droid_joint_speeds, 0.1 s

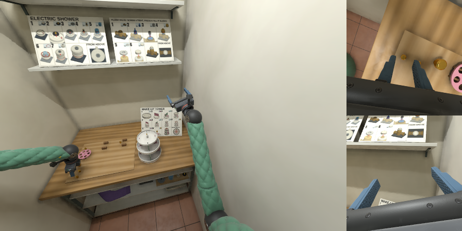R joints 21 -5 -18 117 18 -35 154, 816 47 1395, 85 48 24, 42 -87 26, 110. L joints 78 81 -120 96 -112 62 145, 514 753 903, -15 27 -95, 89 47 -1, 36. Torso joints 940. Base. Camera 149 16 1715, 80 6 -59, 8 -100 0

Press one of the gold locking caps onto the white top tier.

[0.00, 0.00, 0.00, -0.01, 0.00, 0.00, 0.00, 0.00, -0.18, -0.13, -0.02, -0.15, -0.07, -0.20, 0.11, 0.72, 0.001, 0.000, 0.000, 0.00]
